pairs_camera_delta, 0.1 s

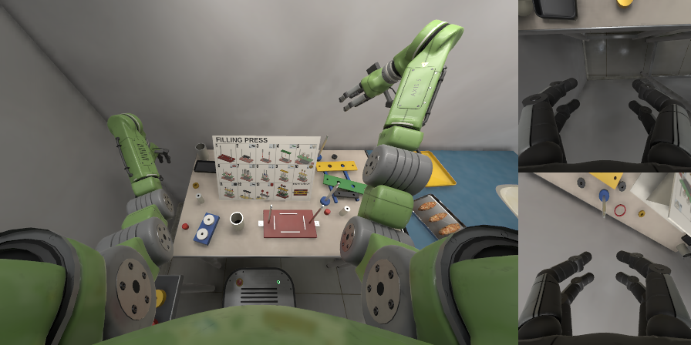R 336 -262 640, -25 13 96, -86 42 -28, 35, tips 18 -26 146, 18 25 147, -18 25 147, -18 -25 147. L -450 -15 791, 0 56 83, -5 83 -56, 79, tips 18 48 147, 18 -48 147, -18 -48 147, -18 48 147. Base. Camera 1585, 1 -56 -83

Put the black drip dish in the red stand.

R: position x=+6 y=+1 z=+3 rotation rx=+0.0 ry=-0.2 rz=+0.1 grip=+1 index index_x=+0 index_y=+0 index_z=+0 middle middle_x=+0 middle_y=+0 middle_z=+0 ring ring_x=+0 ring_y=+0 ring_z=+0 | L: position x=+5 y=-2 z=-1 rotation rx=-0.1 ry=-0.1 rz=+0.0 grip=+1 thumb thumb_x=+0 thumb_y=+0 thumb_z=+0 index index_x=+0 index_y=-1 index_z=+0 middle middle_x=+0 middle_y=-1 middle_z=+0 ring ring_x=+0 ring_y=+1 ring_z=+0 | base forward=+0 left=+17 turn_left=+0.0
